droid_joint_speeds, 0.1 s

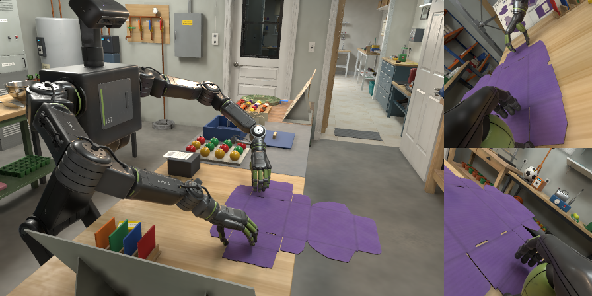R joints 76 34 -112 91 17 -28 85, 556 -72 23, 16 19 -97, 89 40 23, 59, tips 14 9 124, 21 82 125, 4 82 125, -12 83 121, -28 85 110. L joints 69 57 -99 72 143 -44 -86, 507 293 21, 5 -17 -98, -40 90 -17, 56, tips 16 -12 125, 21 -83 125, 4 -83 125, -12 -83 122, -27 -82 111. Torso joints 446. Base. Camera 795 -885 617, -33 88 -34, 93 36 3

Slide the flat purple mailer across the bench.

[0.28, 0.19, -0.02, 0.48, 0.22, -0.25, -0.09, 0.37, -0.003, 0.004, 0.009, 0.000, 0.000, 0.000, 0.000, 0.000, 0.000, 0.000, 0.000, 0.000, 0.000, 0.000, 0.000, 0.18, 0.30, 0.03, 0.49, -0.26, 0.02, 0.37, 0.38, 0.003, 0.005, -0.010, 0.000, 0.000, 0.000, 0.000, 0.000, 0.000, 0.000, 0.000, 0.000, 0.000, 0.000, 0.000, 0.001, 0.000, 0.000, 0.00]
